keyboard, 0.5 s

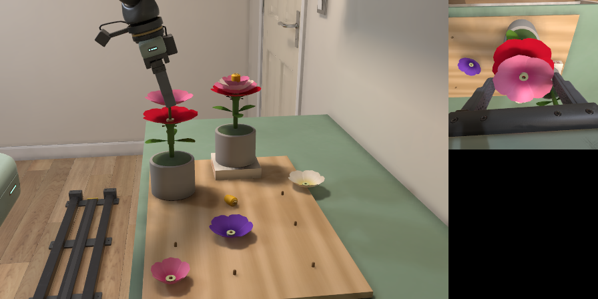R -118 257 953, 25 97 6, -19 -1 98, 92. Base. Camera 1275, 0 37 93, 100 0 0

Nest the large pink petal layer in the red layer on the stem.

> f9 s1 x1
